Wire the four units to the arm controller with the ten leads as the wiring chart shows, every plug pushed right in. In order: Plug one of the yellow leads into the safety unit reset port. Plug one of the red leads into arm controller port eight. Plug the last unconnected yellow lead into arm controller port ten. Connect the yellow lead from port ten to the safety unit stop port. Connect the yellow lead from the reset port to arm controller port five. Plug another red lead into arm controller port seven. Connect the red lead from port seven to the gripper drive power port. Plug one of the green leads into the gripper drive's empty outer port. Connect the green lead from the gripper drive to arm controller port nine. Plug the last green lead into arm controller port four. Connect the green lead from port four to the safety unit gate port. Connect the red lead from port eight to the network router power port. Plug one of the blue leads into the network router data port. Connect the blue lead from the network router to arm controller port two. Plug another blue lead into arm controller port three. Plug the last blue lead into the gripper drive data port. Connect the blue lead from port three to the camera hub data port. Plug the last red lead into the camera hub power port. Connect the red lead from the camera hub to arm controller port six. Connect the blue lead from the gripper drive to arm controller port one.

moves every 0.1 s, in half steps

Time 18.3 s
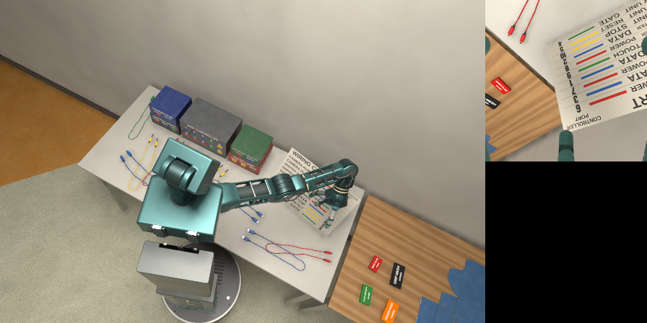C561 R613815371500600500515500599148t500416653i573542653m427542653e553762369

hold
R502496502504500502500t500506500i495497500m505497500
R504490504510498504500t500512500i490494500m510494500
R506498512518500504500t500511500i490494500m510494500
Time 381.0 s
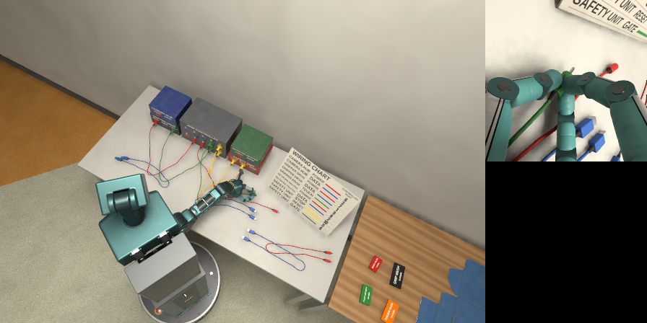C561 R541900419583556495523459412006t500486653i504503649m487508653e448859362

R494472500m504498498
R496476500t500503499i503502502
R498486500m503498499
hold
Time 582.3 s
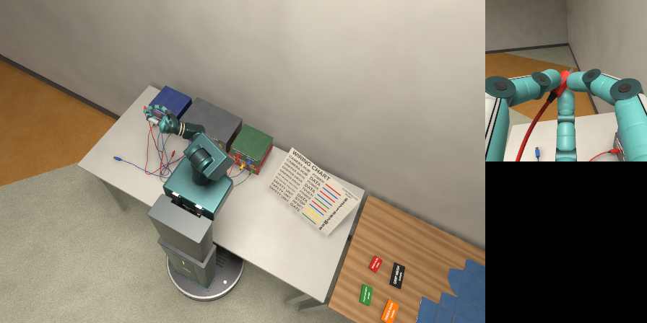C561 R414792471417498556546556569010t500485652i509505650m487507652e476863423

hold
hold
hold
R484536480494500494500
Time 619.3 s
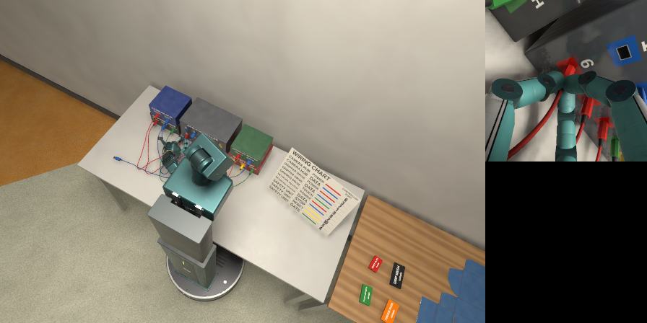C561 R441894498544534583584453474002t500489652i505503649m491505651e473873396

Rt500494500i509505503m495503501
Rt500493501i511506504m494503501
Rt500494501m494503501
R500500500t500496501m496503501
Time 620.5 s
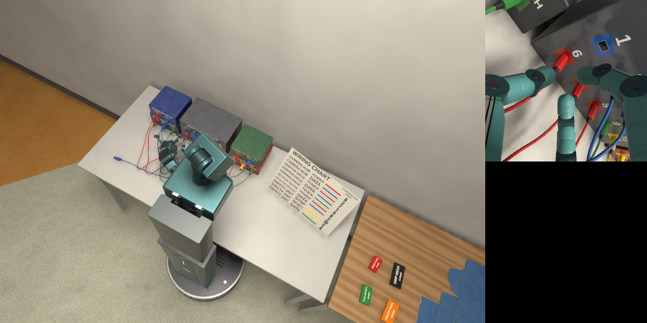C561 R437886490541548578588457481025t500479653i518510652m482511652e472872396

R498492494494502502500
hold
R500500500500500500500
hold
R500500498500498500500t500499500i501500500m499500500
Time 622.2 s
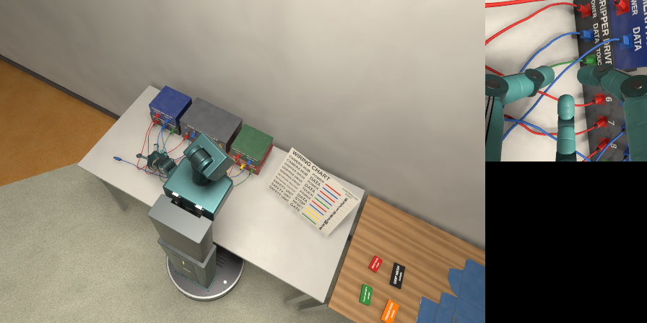C561 R410879469485553584579456542027t500478653i519511652m481511652e475874390

R454512485498464498500
R452514489498462500500
R452516495498462500500
R450516497498464500500
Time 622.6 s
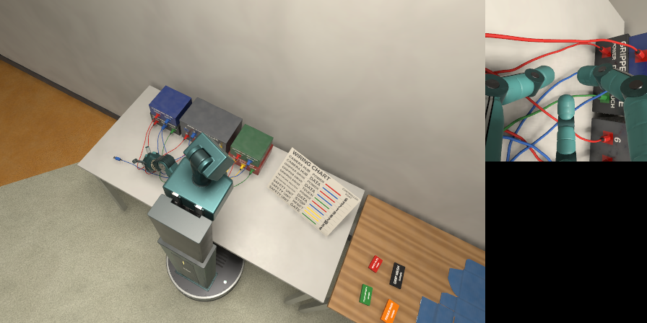C561 R398882467463554576564456563027t500478653i519511652m481511652e474873392

R448516497498464500500
R448518497498464500500
R448518497498462500500
R448518497498462500500
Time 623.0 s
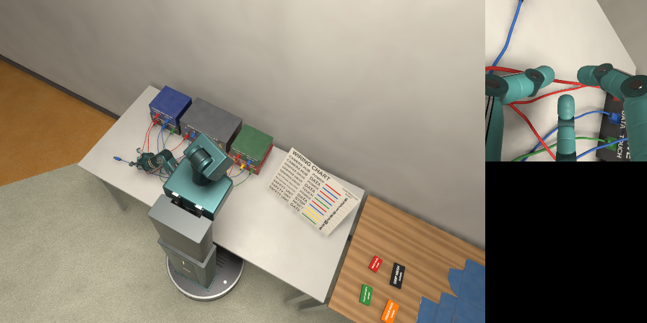C561 R386886466444554562545457578027t500478653i519511652m481511652e469871398

R450518497498464500500
R452518497498464498500
R452520499498462498500
R452522499498464500500
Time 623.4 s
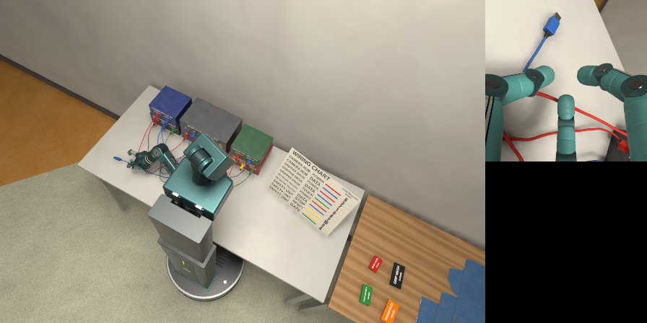C561 R375890464429556544521457588027t500478653i519511652m481511652e463868406

R456522501498466500500
R462520503498470500500
R474516505498478500500
R484512502500486500500
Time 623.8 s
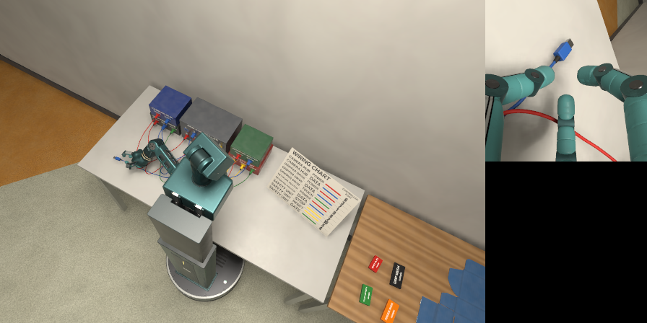C561 R367894465422556529504458591027t500478653i519511652m481511652e457862414

R492506502500492500500
hold
hold
hold
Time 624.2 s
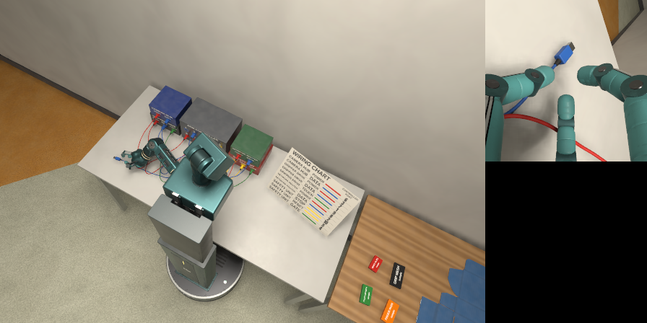C561 R367895465421556527501458591027t500478653i519511652m481511652e456861416

R482508504
R460514511
R446518515
R446520515
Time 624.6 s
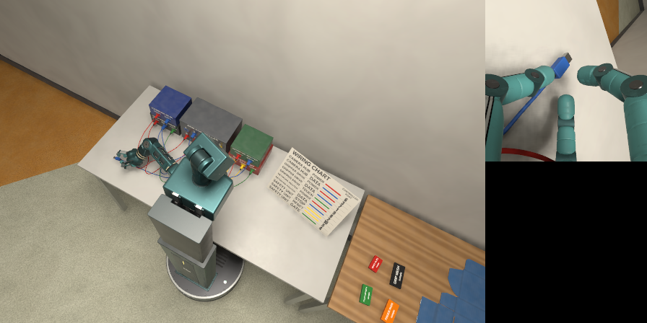C561 R358898467421556527501458591027t500478653i519511652m481511652e450856419

R460520513
R476520507
R488522504
R492520502
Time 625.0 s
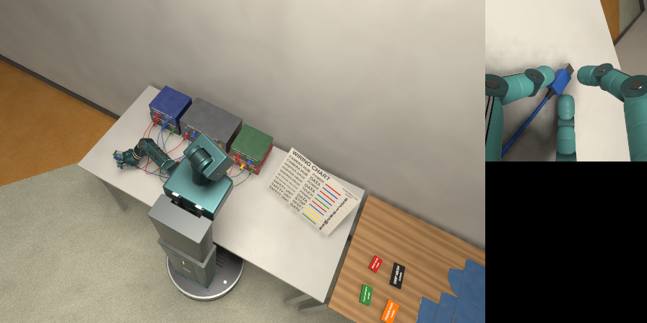C561 R353903469421556527502458591027t500478653i519511652m481511652e444850423

R496514502500500498500
hold
hold
Rt500501500i498499500m502499500
Rt500504500i496497500m504498500
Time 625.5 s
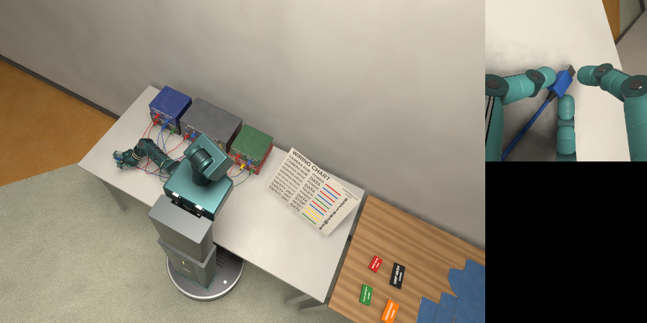C561 R352903469421556527501458591026t500479652i519511652m481511652e443849424

hold
Rt500503501i495497500m504498501
R502504500t500499500i499499499m501500500
R502506500t500503498i494497497m505497497
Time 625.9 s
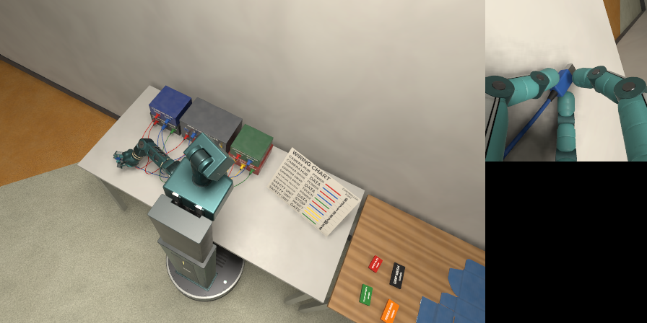C561 R352904469422556527501458591017t500483652i514508653m485509653e443849424

R500508500t500508496i490494494m511494493
Rt500510495i487493492m514492492
R502506500t500510496i490494494
Ri495497497
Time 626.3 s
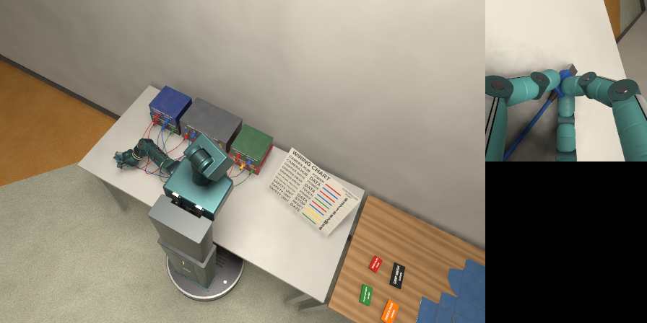C561 R352904469422556527501458591006t500484651i502501645m486508651e443849424

R502504500
R504492500m513492493
R506480498
R506474498t500508496i500500501m512493494
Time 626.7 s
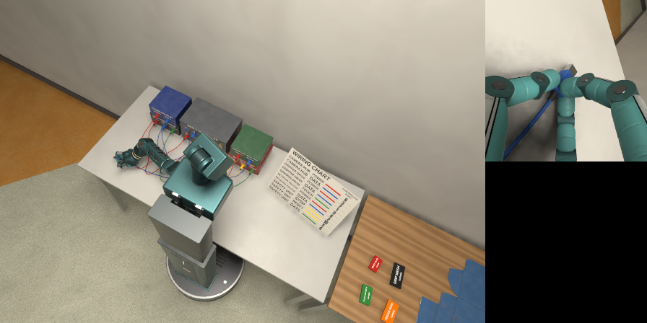C561 R353903469422556527501458591006t500484651i502501645m486508651e444850423

R506474498t500507497i502501502m509495495
R506474498
R506476498
R504486500t500504499i505503503m506497498
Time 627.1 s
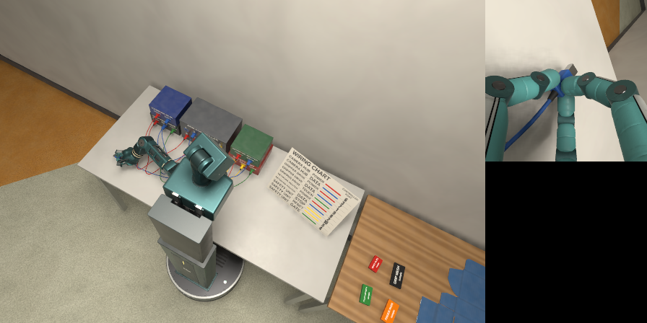C561 R354897468422557527501458591007t500484651i503502647m486508651e446852422

hold
hold
hold
R502490496500506500500
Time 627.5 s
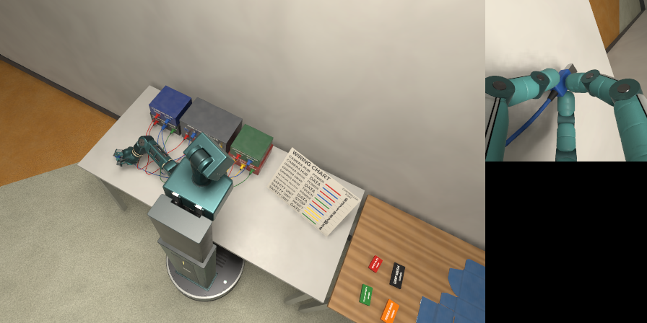C561 R354896469422556527501458591011t500484652i508504649m486508652e446852422

R504480492498516500500t500504498m505497497
R502468484498524500500
R496460480498530500500
R491452474496534500500t500503498i501501500m505497498
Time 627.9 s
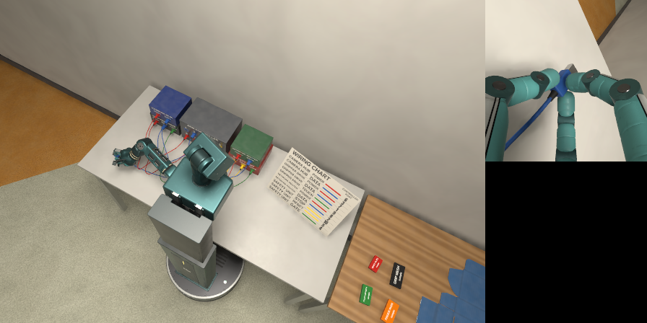C561 R355890466428557539516460590011t500484652i508505650m486508652e448857416

R489450472496536498500
R491450472496538498500m504497498
R495450472496538500500
R509450474498538500500
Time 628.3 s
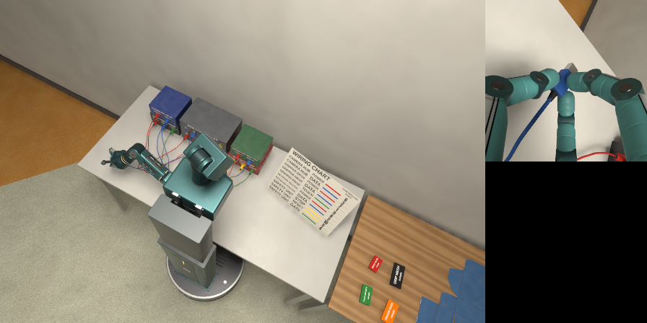C561 R353879461441559555540462584012t500483652i509505650m486508652e446859408

R523450475498538500500
R546450481498538498500
R564452485498538498500
R582456490498536498500t500505498i499499499m506496497
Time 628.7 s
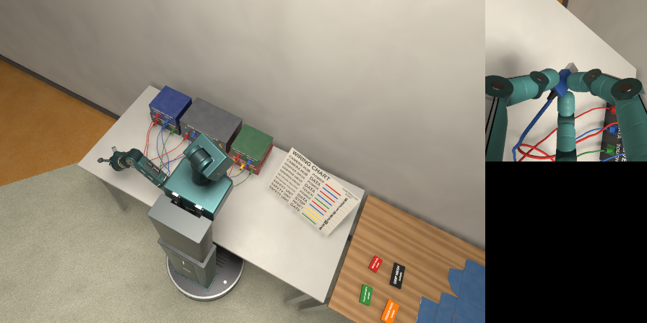C561 R363868457459561568562463570012t500483652i509505650m486508652e446862402

R596462498498534498500i498499499m507496496
R602470504500532498500t500506498i497498499m508495496
R604478508500532498500t500507497i496498498m509495495
R604484514500534498500t500508497i496498498m510494495
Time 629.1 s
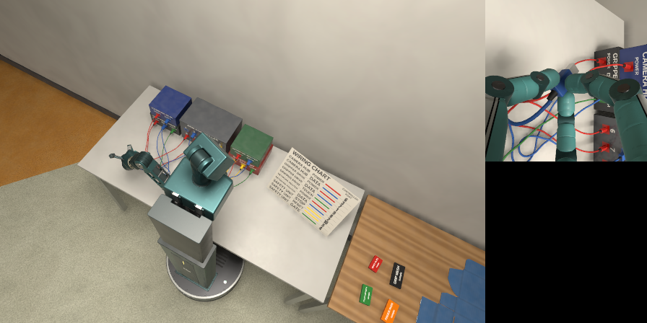C561 R385861457477561576576463553010t500484652i506504648m486508652e452865400

R603488522500536498500
R599494532502536498500
R595500540504538498500
R587506546504538496500
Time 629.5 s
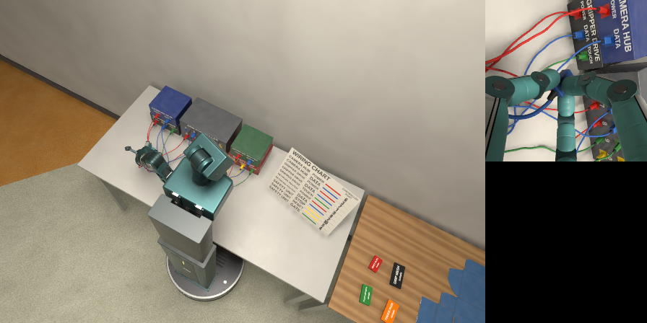C561 R407859463498561580588463531007t500484652i504502647m486508652e459868399

R579510552504538496500
R575516558504538498500t500506497i502501501m508495496
R571522560506538498500t500505498m507496497
R569528558506538498500t500506497m508495496
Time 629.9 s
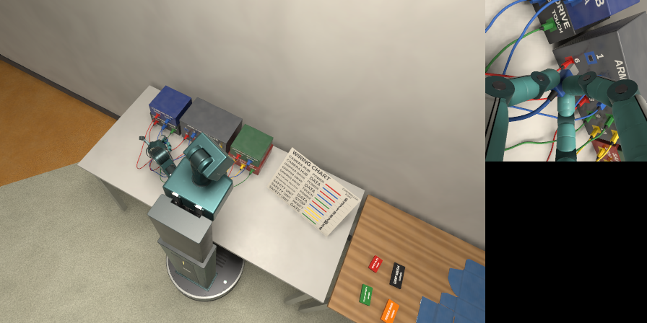C561 R422862474519559579592461507008t500484652i504502647m486508652e463869401

R561532557506534500500t500507497i499500500m509494495
R545534549504524500500m510494495
R531538541502514500500
R523540538
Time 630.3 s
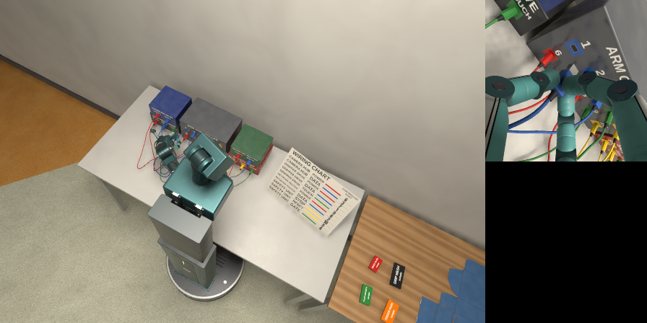C561 R435870486537556574591460485008t500484652i504502647m486508652e466870402

R519542534m509495495
R517534532m510494495
R515524528t500506497i501501500m508495496
R508512518t500503499i504502503m505497498
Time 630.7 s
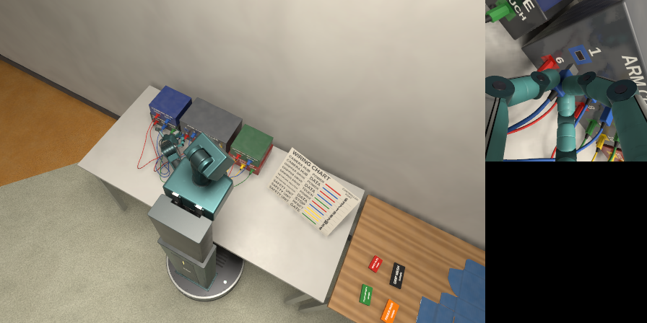C561 R439877493537556574590460484008t500484652i504502647m486508652e469870402

R502504506i505503503m503498499
Rt500503499
Rm504497498
hold
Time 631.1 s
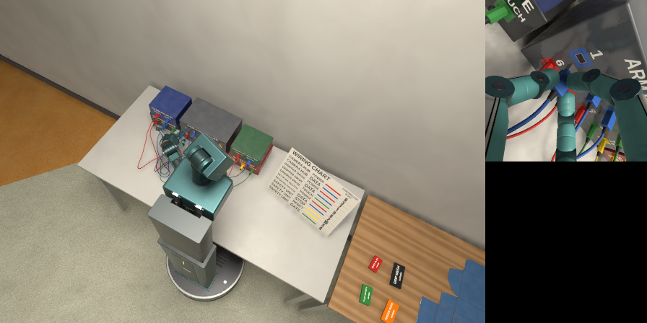C561 R439878494537556574591461485012t500483652i509505650m486508652e469870403

R504498506498502498500
R508498514
R508498518496500500500
R508498514496500500500
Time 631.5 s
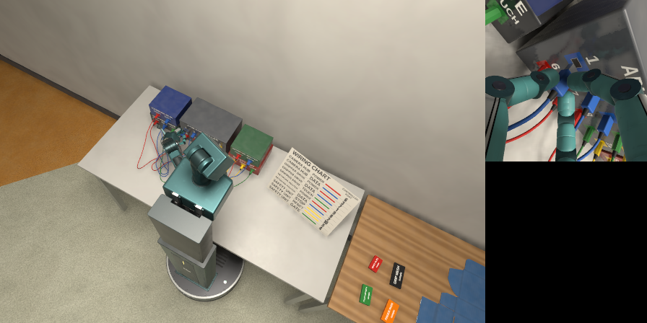C561 R441878497538557573590460485012t500483652i509505650m486508652e469869405

R504498508
hold
R500500500
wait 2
R502500502
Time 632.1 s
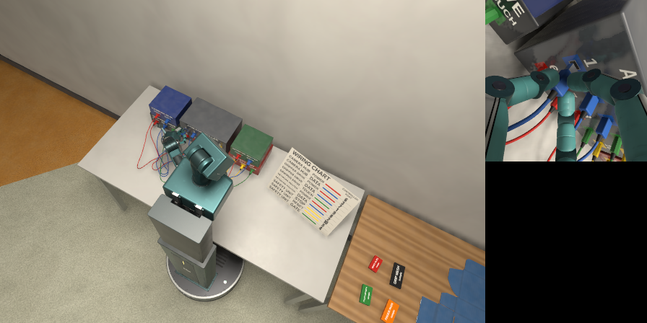C561 R441878498538557572590459485012t500483652i509505650m486508652e468869406

R502502504
R502502506
R502500506
R504498506
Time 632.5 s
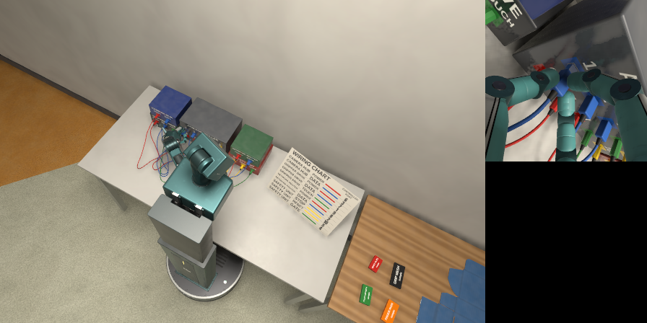C561 R442878499538558572590459485012t500483652i509505650m486508652e468869406

R504498504
R502500504
hold
R502500502t500504498
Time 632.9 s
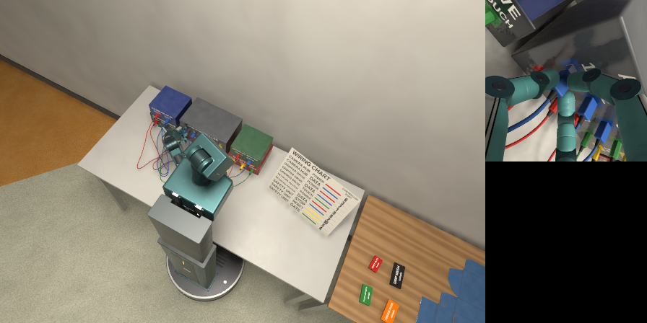C561 R442878499538558572590459485012t500483652i509505650m486508652e469869407

Rt500505498i499499499m505496497
Rt500506497i498499498m507495496
Rt500508497i495497497m510494495
R502500506t500513493i489494493m516490490
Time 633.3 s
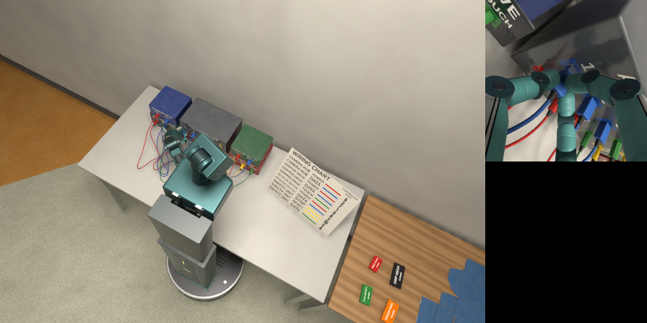C561 R442878499538558572590459485009t500484652i506503648m486508652e469869407

R504500510t500511495i493496496m513492493
R508500512t500512494i494496496m516490491
R508502512t500514493i495497496m518489489
R508502514t500516492i493496495m520488487
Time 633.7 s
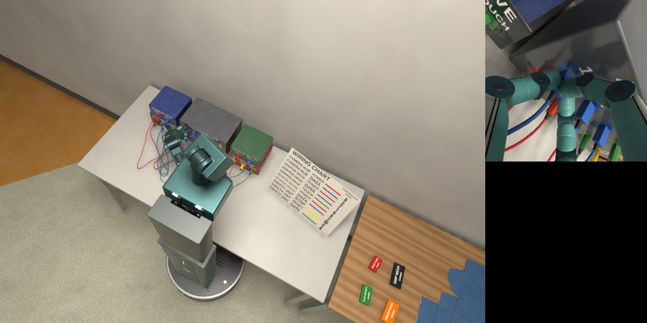C561 R443878501538558572590460485005t500485651i502501645m486508651e469868408

R510500516i492496495m521487487
R510500518t500516491m521487487
R512502520m520487487
Ri494497496m521487487
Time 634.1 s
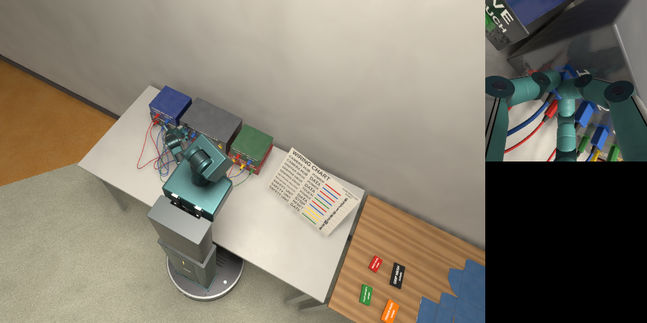C561 R443877501538558572590459485004t500485651i500500644m487508651e469868408

hold
hold
R506502512i495497497m521487486
Rt500519489i492495494m524485483
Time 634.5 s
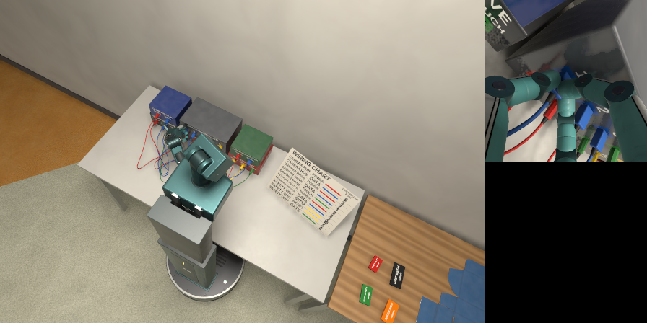C561 R443878502538558572590459485004t500485651i500500644m487508651e469868409

R504500508t500521488i489494493m526483481
R502500502t500517491i492495494m521487486
Rt500506497i497498498m507495496
Rt500499500i501500500m499500500
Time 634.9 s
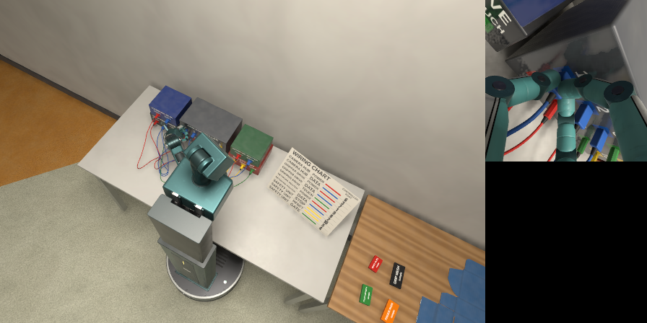C561 R443877502538558572590459485005t500484651i500500645m486508651e469868408

Rt500499500i501501500m499501500
Rt500498500i502501500m499501500
Rt500498500i503502501m498501500
hold
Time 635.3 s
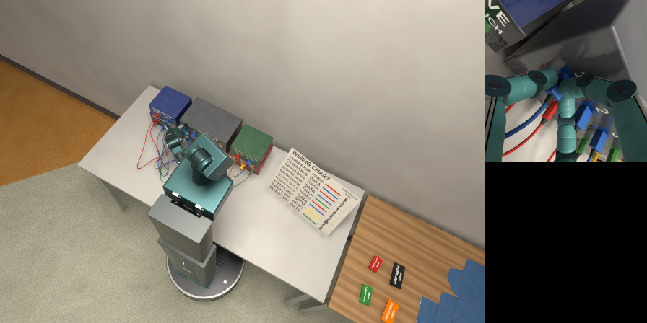C561 R444878502538557572590459485009t500482652i502501645m484509652e469868408

Ri502501500
R500498498m501500500
R496492492
R492484484
R479474464506502496500
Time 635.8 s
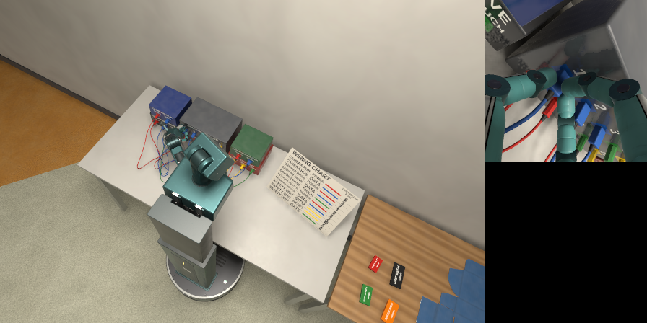C561 R443876501538557572590459485011t500481652i504502645m484509652e468868408

R471470447510502494500i508504504m499500500
R471472447510502494500t500499501i511506506m498501501
R479480460508502494500i511507506
R490490482i508505505
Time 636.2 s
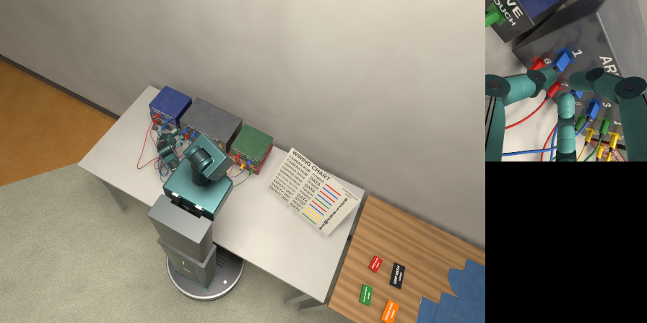C561 R437870490541551576588457481019t500480652i512507650m483510652e466869403

R498498496502500500500
Ri503502501
hold
R500496500t500498500i503502500m498501500
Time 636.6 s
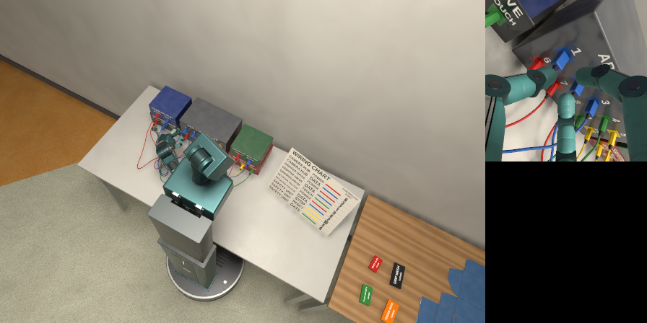C561 R437870490541550576588457480023t500480653i517510652m483510652e466870402

R500482500t500492500i507504500m493504500
R500466498t500487500i512507500m488507500
R496452492t500484500i514508500m486508500
R492444484t500489500
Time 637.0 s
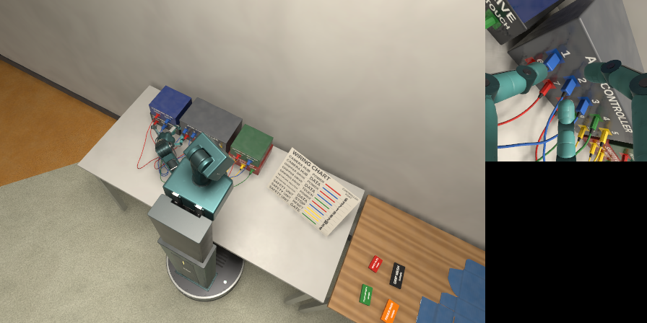C561 R437863489541550576588457481047t500468653i527516652m473516652e464868404

R485438474
R481436468
R481438466
R483442468
